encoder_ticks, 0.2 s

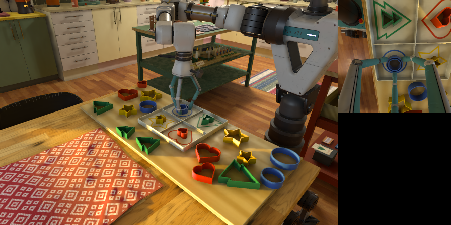R joints 113 72 -108 128 -90 83 -101, 397 -253 32, 0 1 -100, 91 -41 0, 44, tips 0 -29 199, 25 14 199, -23 14 199. Torso joints 217. Base. Camera 946 400 503, -52 -70 -50, -80 59 1
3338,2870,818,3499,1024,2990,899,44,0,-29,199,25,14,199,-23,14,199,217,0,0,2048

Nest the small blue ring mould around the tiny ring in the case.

3336,2869,817,3499,1022,2988,901,44,0,-30,199,25,15,199,-24,14,199,217,0,0,2048
